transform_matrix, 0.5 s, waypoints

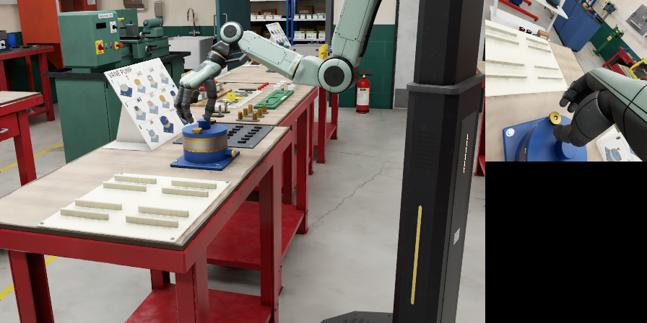R 531 214 150, 2 4 -100, 42 91 4, 37, tips 19 28 149, 31 84 150, 8 84 150, -13 48 80. Base. Camera -507 1352 490, 58 -76 -30, -80 -60 -2
matrix: -0.907 0.421 0.023 0.531 0.421 0.906 0.038 0.214 -0.005 0.044 -0.999 0.150; gripper: 0.037; thumb: 0.019 0.028 0.149; index: 0.031 0.084 0.150; middle: 0.008 0.084 0.150; ring: -0.013 0.048 0.080
base: 0.000 0.000 0.000

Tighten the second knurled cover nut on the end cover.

matrix: -0.907 0.420 0.024 0.529 0.421 0.906 0.045 0.220 -0.003 0.051 -0.999 0.118; ring: -0.013 0.048 0.079
